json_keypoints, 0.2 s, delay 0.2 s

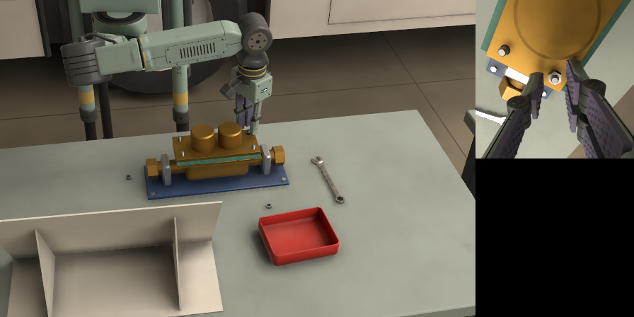R 511 325 128, 0 0 -100, -77 -64 0, 22. Base. Camera 1814 242 1130, -76 3 -65, 2 100 3
{"arm": {"points": [511.6, 324.7, 248.3, 527.3, 337.9, 128.3, 495.2, 311.2, 128.4]}, "base": [0.0, 0.0, 0.000]}

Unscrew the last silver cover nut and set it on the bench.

{"arm": {"points": [511.7, 324.6, 240.0, 522.1, 333.5, 120.0, 500.7, 315.7, 120.0]}, "base": [-0.1, -0.2, 0.000]}
